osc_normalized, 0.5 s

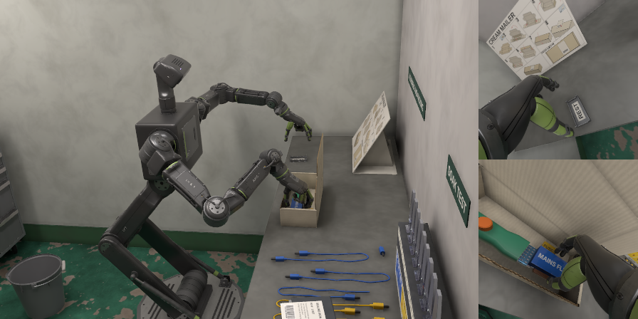R 532 -84 58, -6 1 -100, 100 1 -6, 56, tips 15 11 125, 24 82 126, 6 82 126, -10 41 64, -21 39 58. L 471 466 112, 0 0 -100, -99 -15 0, 96, tips 15 9 124, 23 -103 125, 6 -102 125, -10 -40 66, -22 -39 60. Base. Camera 752 -1745 992, -23 89 -40, 97 22 -7

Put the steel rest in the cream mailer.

[0.001, 0.001, 0.222, 0.000, 0.000, 0.000, -0.16, 0.000, 0.000, 0.000, 0.000, 0.000, 0.000, 0.000, 0.000, 0.000, 0.000, -0.006, 0.012, 0.000, 0.000, 0.000, 0.000, 0.000, 0.000, 0.000, 0.000, 0.000, -1.00, 0.000, 0.000, 0.000, 0.000, 0.000, 0.000, 0.000, 0.000, 0.000, 0.000, 0.000, 0.000, 0.000, 0.000, 0.000, 0.000, 0.000, 0.000]
